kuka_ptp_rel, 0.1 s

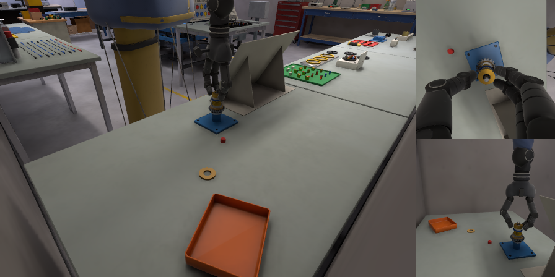R joints 107 -16 129 128 53 -6 29, 521 -438 124, 0 0 -100, -72 69 1, 36, tips 0 -30 177, 15 28 178, -15 29 178. Torso joints 845. Base. Camera 772 -1141 425, -31 77 -55, 93 38 0

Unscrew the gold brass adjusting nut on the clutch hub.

PTP_REL {A1 0.36, A2 0.32, A3 0.54, A4 0.12, A5 -0.70, A6 -0.20, A7 10.62}
GRIP(35.2)
